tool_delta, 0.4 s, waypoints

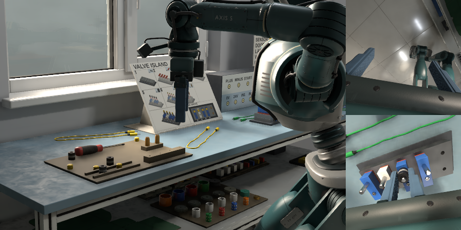R 455 383 2193, 1 100 0, 77 -1 64, 21. L 23 216 1072, 0 100 0, 8 0 100, 110. Base. Camera 475, 0 21 98, 100 -1 0

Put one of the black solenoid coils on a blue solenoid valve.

R500500500501500501511 L500500500 B500500500
